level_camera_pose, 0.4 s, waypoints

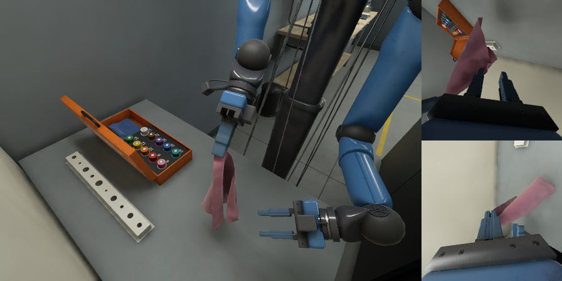R 32 327 312, -31 68 -66, 29 73 62, 2. L 150 480 220, -87 45 20, 0 39 -92, 35. Base. Camera 701, 3 69 73, 100 -4 0
R508582328469568434529573562002 L537620305413545520500539408035 B500500500

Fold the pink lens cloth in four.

R510582328457568440540573555000 L532619304413545519503544410035
